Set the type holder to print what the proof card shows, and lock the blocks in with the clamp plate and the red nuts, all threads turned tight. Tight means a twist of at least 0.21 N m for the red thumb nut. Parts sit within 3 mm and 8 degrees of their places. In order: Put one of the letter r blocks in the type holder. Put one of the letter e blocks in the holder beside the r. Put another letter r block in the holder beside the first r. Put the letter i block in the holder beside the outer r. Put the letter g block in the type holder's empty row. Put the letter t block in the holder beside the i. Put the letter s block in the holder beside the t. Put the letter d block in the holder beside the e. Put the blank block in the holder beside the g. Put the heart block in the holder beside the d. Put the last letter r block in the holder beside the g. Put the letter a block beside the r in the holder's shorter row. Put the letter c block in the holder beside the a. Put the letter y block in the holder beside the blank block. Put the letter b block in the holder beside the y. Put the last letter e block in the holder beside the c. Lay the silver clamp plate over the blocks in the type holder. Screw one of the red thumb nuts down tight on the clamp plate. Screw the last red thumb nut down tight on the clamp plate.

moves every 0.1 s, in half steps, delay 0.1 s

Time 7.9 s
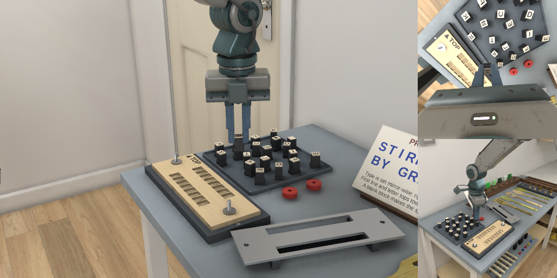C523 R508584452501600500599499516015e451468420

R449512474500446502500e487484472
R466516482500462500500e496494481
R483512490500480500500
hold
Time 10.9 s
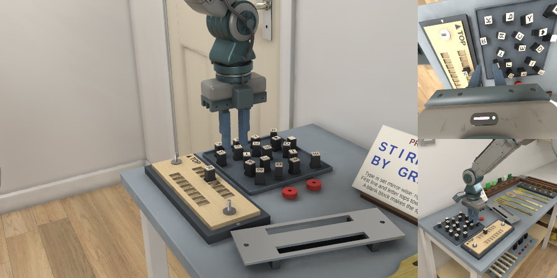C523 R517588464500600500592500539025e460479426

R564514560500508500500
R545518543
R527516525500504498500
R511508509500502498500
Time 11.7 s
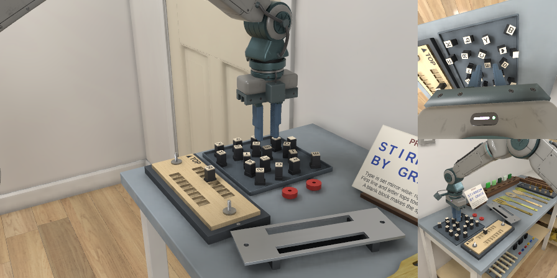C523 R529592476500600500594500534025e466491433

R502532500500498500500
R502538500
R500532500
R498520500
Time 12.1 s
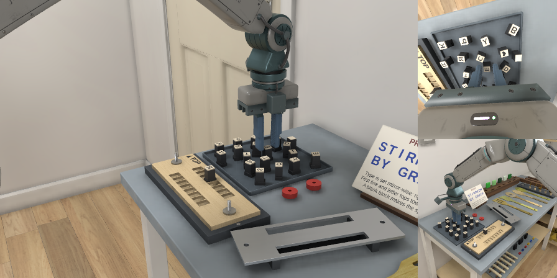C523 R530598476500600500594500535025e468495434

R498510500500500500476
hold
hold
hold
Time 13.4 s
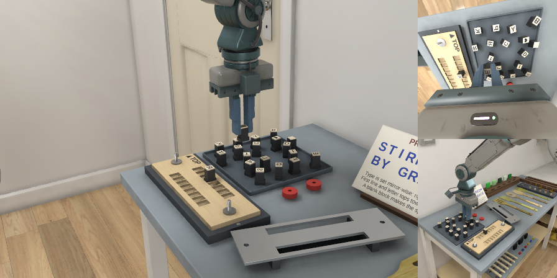C523 R511584463501600500591499541015e453470422

R431512448500494502500
R454518465500496502500
R478514483
R492506495500498500500
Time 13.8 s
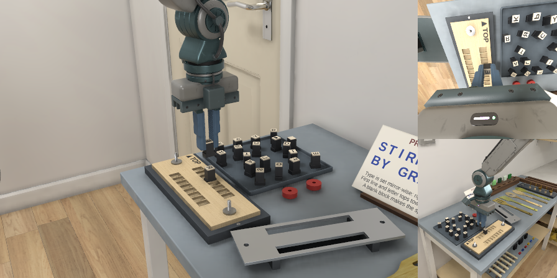C523 R498587453500600500590500544015e448465418

R500500500
hold
hold
hold
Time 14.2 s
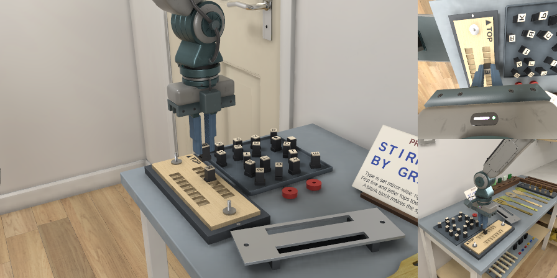C523 R498587453500600500589500545015e448465418

R500518498
R500534496
R502536496
R502526496
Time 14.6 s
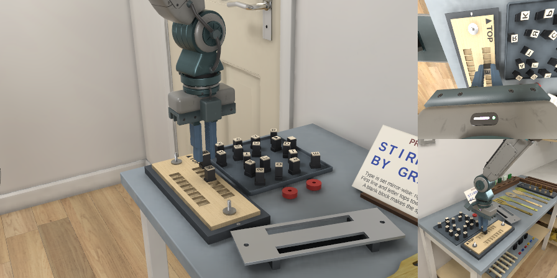C523 R498593452500600500589500545015e451468419

R500518500
R498514502
R498510502
R500508500
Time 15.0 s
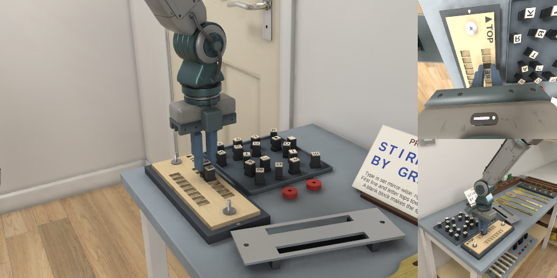C523 R498596452500600500589500545015e453470420

hold
hold
R500502500
hold
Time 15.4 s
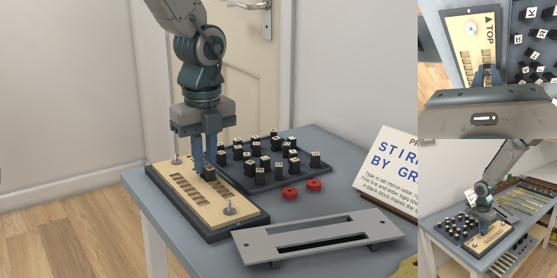C523 R498597452500600500589500545015e453470420

R500500500500500500510
hold
hold
hold
R500496500
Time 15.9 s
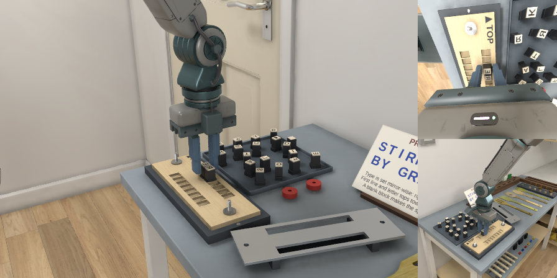C523 R498597452500600500589500545025e453470420

R505472507500502500500
R512450517500506500500
R531456550500514500500
R549480580500520500500
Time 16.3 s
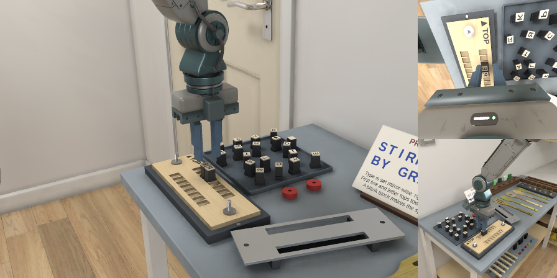C523 R501589457500600500592500540025e451469421

R560498595498522500500
R556506589498520500500
R542514569500516500500
R529522546500512500500
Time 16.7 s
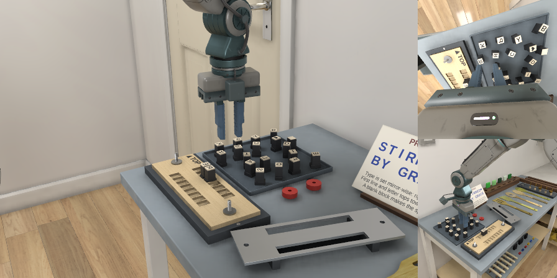C523 R513590475500600499596501527025e458479433

R516514522
R505504507502502498500
R500500500
hold
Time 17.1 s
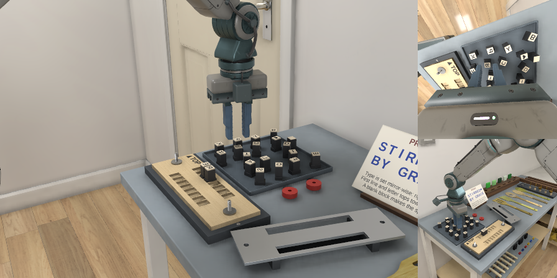C523 R515591478500600500597500524025e459482435

R500504500
R500516500500502500500
R500530498
R500536500500502500500
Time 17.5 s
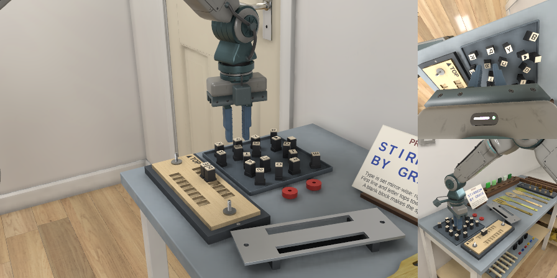C523 R515595478500600500597500523025e460483435

R500532500
R500520500
R500508500500500500476
hold
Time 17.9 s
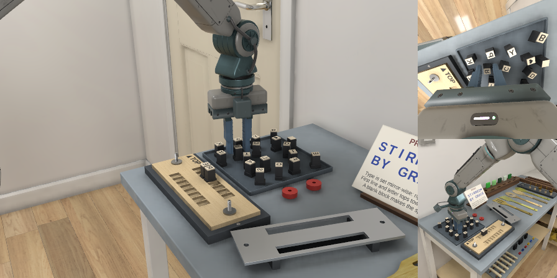C523 R515600478500600500598500522023e461486436

hold
hold
R500496500
R500468500
R500438498500506500500
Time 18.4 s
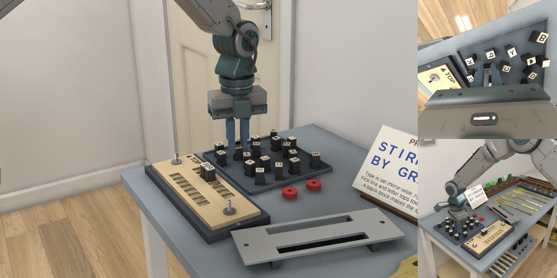C523 R515599478500600500598500522015e461485436

R497434490500540500500
R494450479498578500500
R489466469498598500500
R485478458498604500500
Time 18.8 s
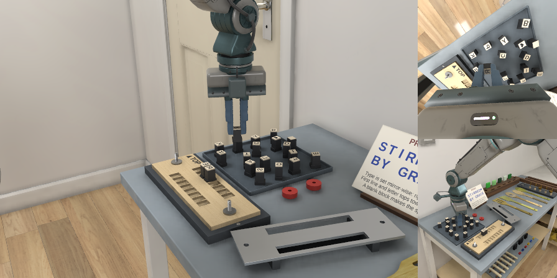C523 R514587475500600500599500484015e454476436

R483488452500606502500e467472510
R483492452500606502500e469476511
R483494452498606500500
R484498450498606500500
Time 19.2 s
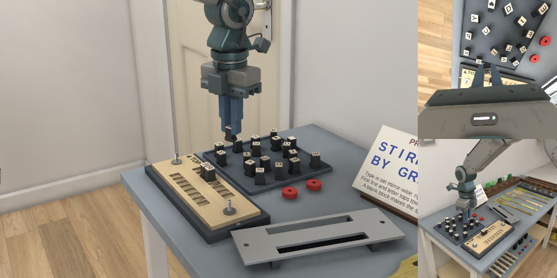C523 R509584464500600500549500413015e447471437

R484500450498606500500
R483500452498606500500
R483500452498606500500
R483502452498604500500
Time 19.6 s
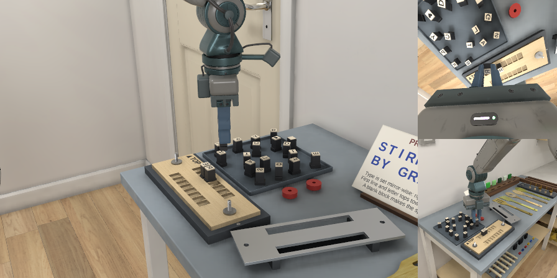C523 R506584455500600500482500402015e442468439

R485506452500602500500
R485508456500596500500
R490512467498578500500
R492514481498556500500
